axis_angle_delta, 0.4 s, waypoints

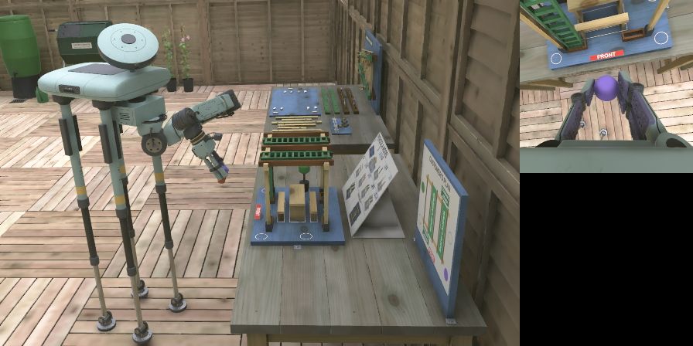R 660 -134 194, 46 24 -86, 28 -95 -11, 37. Base. Camera 1689 -1663 962, -45 80 -39, 88 48 -4

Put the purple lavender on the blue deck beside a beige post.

position: 0.5 -0.2 0.8; rotation: -0.64 -0.49 0.59 0.4; gripper: 3.6
base: 0.0 0.0 -0.1
